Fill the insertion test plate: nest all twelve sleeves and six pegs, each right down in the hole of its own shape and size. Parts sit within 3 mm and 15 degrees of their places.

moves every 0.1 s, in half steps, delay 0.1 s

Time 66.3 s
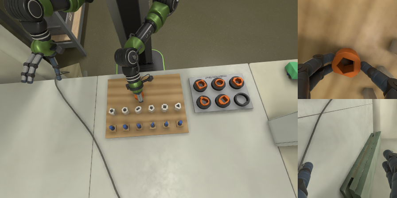C569 R390618326484553416490415448126t500425646i512574647m488574647e412610441 L476672329499600502531502405046t500531645i512469647m488468647e514611420

L529438500500472500500
L556438496500462500500
L580450496499456498500
L597468494499454498500
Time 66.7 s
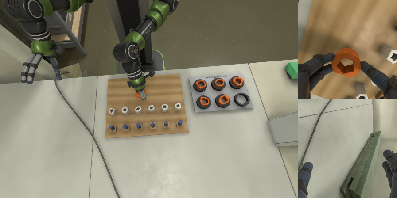C569 R390618326484553416490415448126t500425646i512574647m488574647e412610441 L480663329499600501544502410046t500531645i512469647m488468647e514611420

L606482495501454497500
L609492493499454498500
L609498493499454498500
L608500494499452498500
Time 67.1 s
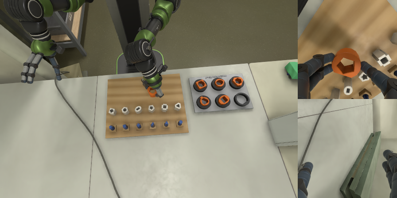C569 R390618326484553416490415448126t500425646i512574647m488574647e412610441 L498659327499600501567501425046t500531645i512469647m488468647e516612421

L608498494499452498500
L608498494499452498500
L609498493499454498500
L610498495502454499500
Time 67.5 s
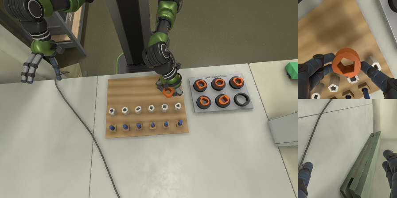C569 R390618326484553416490415448126t500425646i512574647m488574647e412610441 L516659326499600500585501447046t500531645i512469647m488468647e517612420

L609498493500454500500
L608498494499454498500
L608500494499454498500
L608498494501452497500
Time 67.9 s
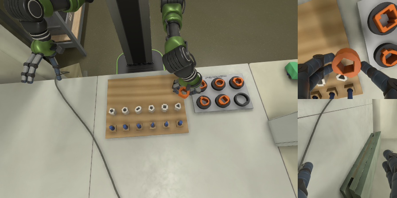C569 R391618326484553416490415448126t500425646i512574647m488574647e412610441 L535659325498600500596502472046t500531645i512469647m488468647e519611416

L608498494499452498500
L608498494499454498500
L608498496499454498500
L609498493500454500500
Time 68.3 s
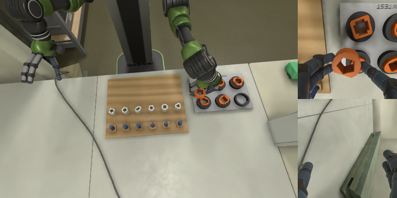C569 R391618326484553416490415448126t500425646i512574647m488574647e412610441 L554659324499600500600501500046t500531645i512469647m488468647e522610409

L608498494500452500500
L608498494500454500500
L608498494499454498500
L608496494499454498500
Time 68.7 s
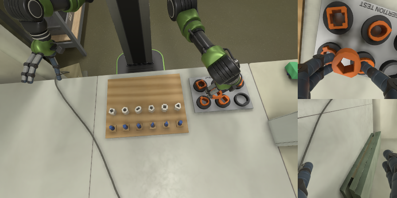C569 R391618326484553416490415448126t500425646i512574647m488574647e412610441 L572659322498600499596502528046t500531645i512469647m488468647e529607400

L608498494500452500500
L608500494500452500500
L606504495500454500500
L595514495500458500500
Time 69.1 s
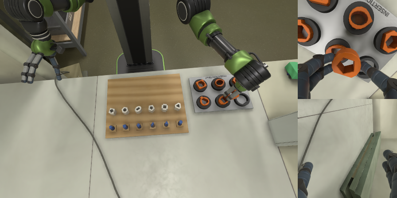C569 R391618326484553416490415448126t500425646i512574647m488574647e412610441 L591659321498600499584502554046t500531645i512469647m488468647e539601390

L580522496500462500500
L552528498500472500500
L528528498499482498500
L509520500499490498500
